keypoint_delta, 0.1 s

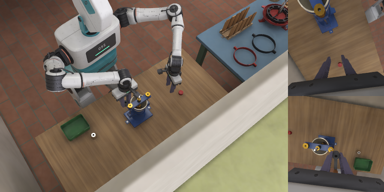R -48 1288 681, 0 100 0, -79 0 -61, 27. L 218 1385 847, 0 100 0, -37 0 93, 44. Base. Camera 1546, 4 87 49, 100 -4 0

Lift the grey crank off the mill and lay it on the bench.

R469533477477499485520499517 L472472483517500506479501497 B500500500
